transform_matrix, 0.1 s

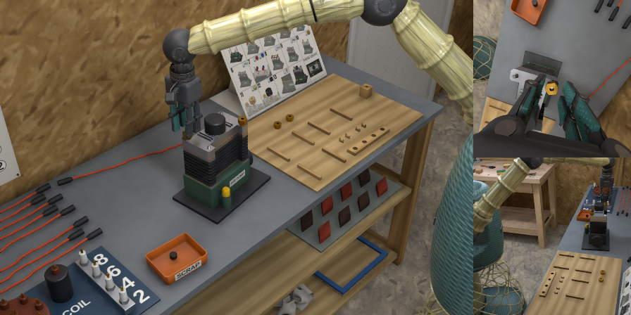R 858 104 255, 0 0 -100, 99 -17 0, 34. Camera 92 1217 1197, 38 -69 -62, -88 -48 -1
matrix: 0.172 0.985 0.003 0.858 0.985 -0.172 0.002 0.104 0.002 0.002 -1.000 0.255; gripper: 0.034

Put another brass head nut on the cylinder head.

matrix: 0.121 0.993 -0.001 0.856 0.993 -0.121 0.000 0.095 0.000 -0.001 -1.000 0.276
